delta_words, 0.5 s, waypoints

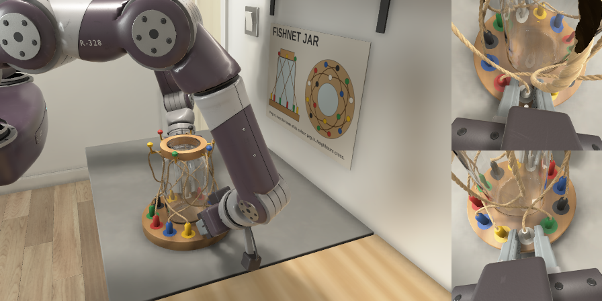R -31 443 609, -40 68 62, 82 -5 58, 23. L -91 441 747, 12 73 -67, -99 1 -17, 23. Base. Camera 487, 0 42 91, 100 0 0

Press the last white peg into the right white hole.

R right 11 up 14 near 18 tipaway 0 L left 5 up 13 away 20 tipaway 0 B500500500
